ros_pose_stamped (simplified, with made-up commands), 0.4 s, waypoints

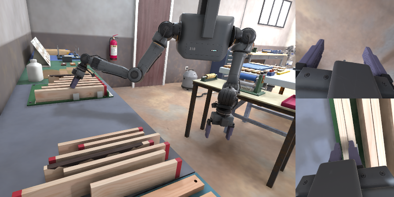R 113 -855 103, 26 -42 -87, -85 -53 1, 20. L 460 53 26, 0 0 -100, 0 -100 0, 94. Base. Camera 1244 -280 489, -93 -4 -35, -7 99 7
right_pose: {position: {x: 0.1126, y: -0.8547, z: 0.1031}, orientation: {x: 0.846, y: -0.468, z: 0.222, w: 0.126}}
right_gripper: {position: 0.0204}
left_pose: {position: {x: 0.4602, y: 0.0533, z: 0.0256}, orientation: {x: 1.000, y: 0.000, z: 0.000, w: 0.000}}
left_gripper: {position: 0.0940}
base: {forward: 0.0000, left: 0.0000, turn_left: 0.000}

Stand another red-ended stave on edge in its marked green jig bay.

right_pose: {position: {x: 0.1176, y: -0.8298, z: 0.1228}, orientation: {x: 0.846, y: -0.468, z: 0.222, w: 0.126}}
right_gripper: {position: 0.0241}
left_pose: {position: {x: 0.4602, y: 0.0533, z: 0.0257}, orientation: {x: 1.000, y: 0.000, z: 0.000, w: 0.000}}
base: {forward: -0.0001, left: -0.0001, turn_left: 0.000}
